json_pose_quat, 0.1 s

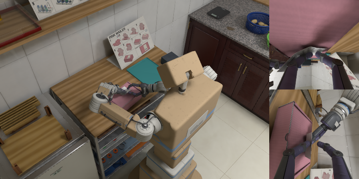R 432 -10 137, 78 53 -33, 37 2 93, 19, tips 0 -20 147, 0 16 146. L 497 0 94, 16 -67 -72, 98 22 1, 6, tips 0 11 145, 0 -11 146. Base. Camera -438 813 1484, 47 -47 -75, -71 -71 0
{"right": {"position": [0.432, -0.010, 0.137], "rotation": [0.219, 0.450, 0.678, 0.538], "gripper": 0.019, "thumb": [0.000, -0.020, 0.147], "index": [0.000, 0.016, 0.146]}, "left": {"position": [0.497, 0.000, 0.094], "rotation": [0.293, 0.582, 0.723, -0.230], "gripper": 0.006, "thumb": [0.000, 0.011, 0.145], "index": [0.000, -0.011, 0.146]}, "base": [0.000, 0.000, 0.000]}

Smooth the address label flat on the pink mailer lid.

{"right": {"position": [0.431, -0.009, 0.139], "rotation": [0.218, 0.450, 0.678, 0.539], "gripper": 0.004, "thumb": [0.000, -0.015, 0.146]}, "left": {"position": [0.495, 0.002, 0.083], "rotation": [0.284, 0.582, 0.727, -0.229], "gripper": 0.018, "thumb": [0.000, 0.022, 0.149], "index": [0.000, -0.013, 0.146]}}
